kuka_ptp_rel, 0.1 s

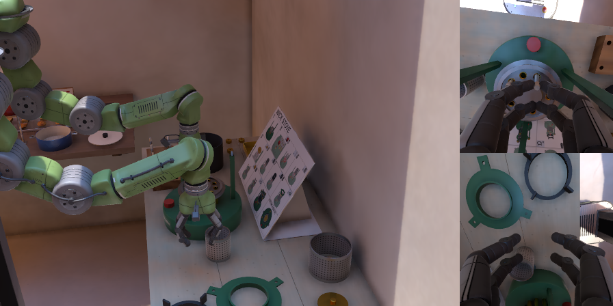R joints 3 4 43 63 123 143 -52, 541 -223 158, 0 0 -100, -99 13 0, 46, tips 18 -31 147, 18 31 147, -18 31 146, -18 -31 146. L joints -11 5 54 46 130 134 57, 554 103 166, -1 0 -100, -9 100 0, 5, tips 18 11 146, 18 -10 146, -18 -6 144, -18 6 144. Torso joints 806. Base. Camera 458 -1354 1034, 13 87 -48, 99 -16 -2

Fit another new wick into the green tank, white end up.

R: GRIP(46.1)
L: PTP_REL {A1 0.04, A2 0.13, A3 -1.11, A4 0.28, A5 0.80, A6 -1.22, A7 0.77}
L: GRIP(0.0)
